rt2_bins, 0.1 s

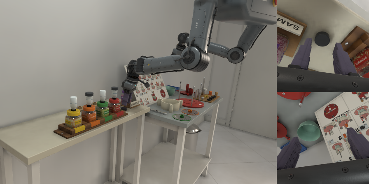R 546 -85 1051, 28 0 -96, 0 100 0, 94. L 365 409 869, 14 14 -98, -68 74 1, 44. Base. Camera -638 964 1220, 82 -52 -24, -52 -85 7

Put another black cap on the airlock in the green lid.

0 128 128 128 128 128 128 0 128 128 128 128 128 128 134 128 128 128
